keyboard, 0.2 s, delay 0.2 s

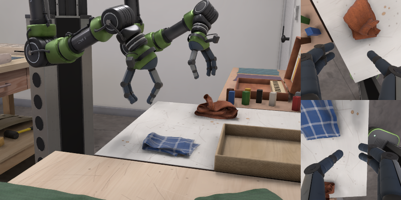R -23 232 1001, 0 100 0, -95 0 30, 32, tips 0 -25 146, 12 24 147, -12 24 147. L 201 203 1303, 18 97 -15, -72 2 -70, 70, tips 0 44 146, 12 -43 146, -12 -42 147. Base. Camera 1160, 0 23 97, 100 -1 0

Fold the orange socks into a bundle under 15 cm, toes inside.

R> d1 f1 s2 L> d1 f1 s2 B 36 -15 -0.1
